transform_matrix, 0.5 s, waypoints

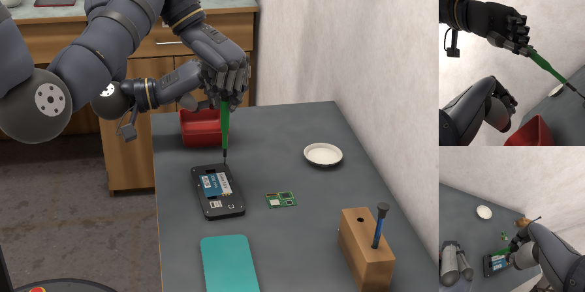R 458 -38 1019, -1 -13 -99, 93 -38 4, 2, tips 15 35 124, 16 59 125, 6 45 63, -10 43 56, -22 42 50. L 460 76 962, 84 25 -49, -51 3 -86, 0, tips 21 -44 80, 18 -48 125, 6 -43 74, -10 -40 67, -22 -39 60. Base. Camera 509 -868 1489, -6 83 -56, 100 7 -1
right matrix: 0.378 0.926 -0.006 0.458 0.918 -0.375 -0.129 -0.038 -0.122 0.043 -0.992 1.019; gripper: 0.002; thumb: 0.015 0.035 0.124; index: 0.016 0.059 0.125; middle: 0.006 0.045 0.063; ring: -0.010 0.043 0.056; little: -0.022 0.042 0.050
left matrix: 0.198 -0.511 0.837 0.460 -0.969 0.027 0.246 0.076 -0.148 -0.859 -0.490 0.962; gripper: 0.000; thumb: 0.021 -0.044 0.080; index: 0.018 -0.048 0.125; middle: 0.006 -0.043 0.074; ring: -0.010 -0.040 0.067; little: -0.022 -0.039 0.060
base: 0.000 0.000 0.000

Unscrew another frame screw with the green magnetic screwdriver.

right matrix: 0.378 0.926 -0.007 0.458 0.918 -0.375 -0.130 -0.038 -0.123 0.042 -0.992 1.021; gripper: 0.000; thumb: 0.017 0.052 0.118; index: 0.019 0.041 0.118; ring: -0.011 0.042 0.056; little: -0.021 0.041 0.051
left matrix: 0.198 -0.514 0.835 0.460 -0.969 0.026 0.246 0.077 -0.148 -0.857 -0.493 0.962; index: 0.017 -0.048 0.125; middle: 0.006 -0.043 0.075
